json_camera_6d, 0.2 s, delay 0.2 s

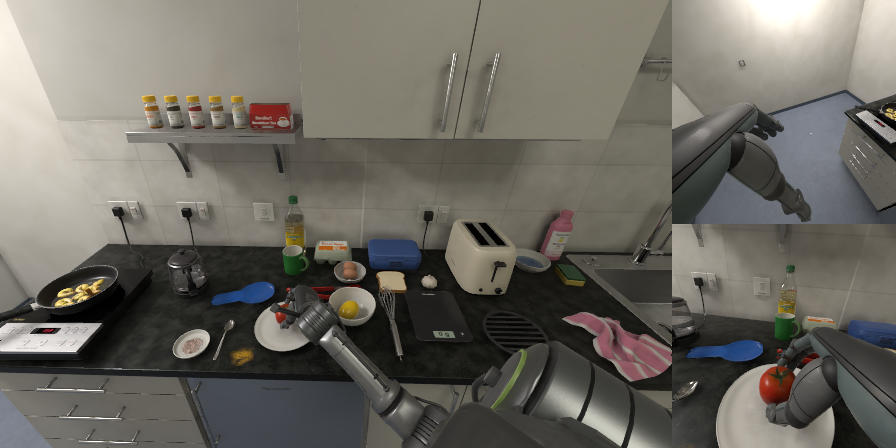R -146 269 877, -50 59 64, 17 -66 73, 60, tips 17 14 148, 29 91 149, 8 92 149, -12 50 70, -26 49 64. L -563 182 -14, -2 63 78, 100 1 1, 114, tips 18 13 147, 25 -124 148, 5 -124 149, -15 -125 145, -33 -123 122. Camera 1632, 0 -88 -47
{"right": {"position": [-0.146, 0.269, 0.877], "rotation": [-0.851, -0.475, -0.225, 0.172, -0.656, 0.734], "gripper": 0.060, "thumb": [0.017, 0.014, 0.148], "index": [0.029, 0.091, 0.149], "middle": [0.008, 0.092, 0.149], "ring": [-0.012, 0.050, 0.070], "little": [-0.026, 0.049, 0.064]}, "left": {"position": [-0.563, 0.182, -0.014], "rotation": [0.000, -0.776, 0.631, 1.000, 0.011, 0.013], "gripper": 0.114, "thumb": [0.018, 0.013, 0.147], "index": [0.025, -0.124, 0.148], "middle": [0.005, -0.124, 0.149], "ring": [-0.015, -0.125, 0.145], "little": [-0.033, -0.123, 0.122]}}

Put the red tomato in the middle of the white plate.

{"right": {"position": [-0.148, 0.289, 0.888], "rotation": [-0.851, -0.475, -0.224, 0.173, -0.656, 0.735], "gripper": 0.045, "thumb": [0.018, 0.021, 0.148], "index": [0.028, 0.088, 0.149], "middle": [0.008, 0.089, 0.148], "ring": [-0.012, 0.050, 0.070], "little": [-0.026, 0.049, 0.064]}, "left": {"position": [-0.564, 0.182, -0.014], "rotation": [0.001, -0.776, 0.631, 1.000, 0.012, 0.013], "gripper": 0.114, "thumb": [0.018, 0.013, 0.147], "index": [0.025, -0.124, 0.148], "middle": [0.005, -0.124, 0.149], "ring": [-0.015, -0.125, 0.145], "little": [-0.033, -0.123, 0.122]}}
